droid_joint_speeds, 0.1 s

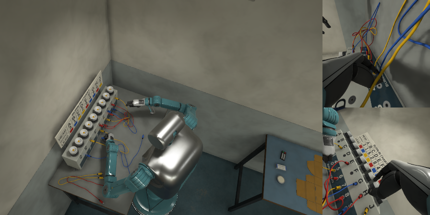R joints 22 49 -24 121 54 -27 -18, 518 -169 247, 65 29 -71, 40 66 63, 13, tips 15 27 124, 16 66 126, 6 44 74. L joints 28 27 -49 102 7 -45 -27, 530 100 59, 68 24 -69, -33 94 -1, 0, tips 16 -37 124, 16 -58 125, 6 -45 62. Torso joints 349. Base. Camera -124 552 1726, 25 -50 -83, -77 -62 14

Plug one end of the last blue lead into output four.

[0.00, 0.01, 0.00, 0.00, 0.01, 0.01, 0.00, 0.87, 0.000, 0.000, 0.000, 0.000, 0.000, 0.000, 0.000, 0.000, 0.000, 0.08, 0.00, -0.01, -0.15, 0.09, 0.09, -0.05, 1.00, 0.000, 0.000, 0.000, 0.000, 0.000, 0.000, 0.000, 0.000, 0.000, 0.000, 0.000, 0.000, 0.00]
